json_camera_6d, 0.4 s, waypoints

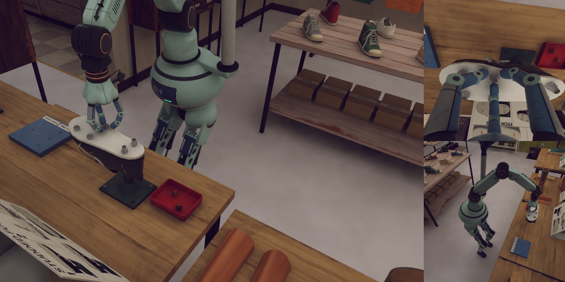R -311 -49 990, -6 78 62, 55 54 -63, 26, tips 0 -21 147, 18 10 146, -18 10 146. Base. Camera 1561, 6 -79 -61
{"arm": {"position": [-0.311, -0.049, 0.990], "rotation": [0.831, -0.301, 0.468, 0.553, 0.542, -0.633], "gripper": 0.026, "thumb": [0.000, -0.021, 0.147], "index": [0.018, 0.010, 0.146], "middle": [-0.018, 0.010, 0.146]}, "base": [0.000, 0.000, 0.000]}

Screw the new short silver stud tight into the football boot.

{"arm": {"position": [-0.312, -0.049, 0.990], "rotation": [0.021, -0.617, 0.787, 0.998, 0.064, 0.024], "gripper": 0.025, "thumb": [0.000, -0.022, 0.147], "index": [0.018, 0.010, 0.146], "middle": [-0.017, 0.010, 0.146]}, "base": [0.000, 0.000, 0.000]}
